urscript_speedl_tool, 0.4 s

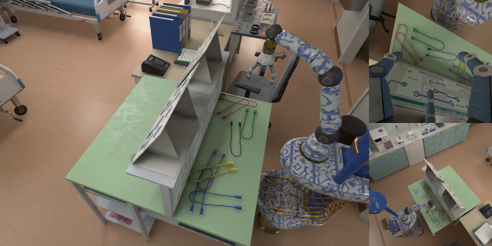R 422 782 1025, 2 100 -3, -41 -2 -91, 122, tips 0 -69 147, 60 34 147, -60 34 147. Base. Camera 1185, 0 75 66, 100 0 0

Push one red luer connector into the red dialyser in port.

speedl(in_tool([-0.073, -0.022, 0.120, -0.12, 0.14, 0.58]), a=5)
rq_move(86)
set_thumb([0.000, 0.020, 0.002])
set_index([-0.032, -0.019, 0.002])
set_middle([0.032, -0.019, 0.002])
set_base([0.000, 0.000, 0.000])
